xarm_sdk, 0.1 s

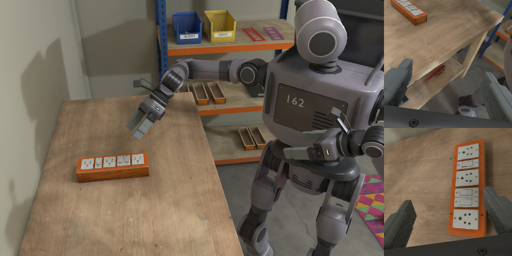R 472 -461 166, 72 -24 -66, -51 -82 -26, 94. L 346 52 257, -8 -88 -46, -100 9 -1, 94. Camera 1173 303 852, -67 -50 -55, -60 80 0
right.set_servo_cartesian([471.6, -461.4, 166.2, -158.5, -45.0, -47.3])
right.set_gripper_position(850)
left.set_servo_cartesian([346.3, 51.8, 256.9, -178.7, -62.5, -96.5])
left.set_gripper_position(850)

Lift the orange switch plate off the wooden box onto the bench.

right.set_servo_cartesian([481.8, -464.1, 149.8, -162.2, -41.7, -46.8])
left.set_servo_cartesian([346.5, 51.7, 257.0, -178.8, -62.5, -96.4])
